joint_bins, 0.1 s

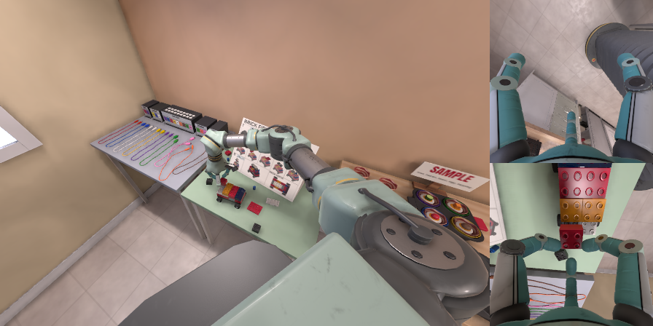R joints 73 26 -92 66 -127 89 98, 591 -193 100, 0 0 -100, -14 99 0, 32, tips 0 -26 133, 22 13 133, -18 10 132. L joints 129 86 -94 131 -127 150 -88, 270 409 429, 0 0 -100, 25 -97 0, 142, tips 0 82 147, 71 -41 147, -71 -41 147. Torso joints 467. Base. Head -31 45. Camera 95 -40 725, 60 -36 -71, -51 -86 0

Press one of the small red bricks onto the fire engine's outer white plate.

127 128 128 128 128 127 128 29 128 128 128 128 128 128 128 128 128 128 128 128 128 128 128 128 255 128 128 128 128 128 128 128 128 128 128 128 128 128 128 128
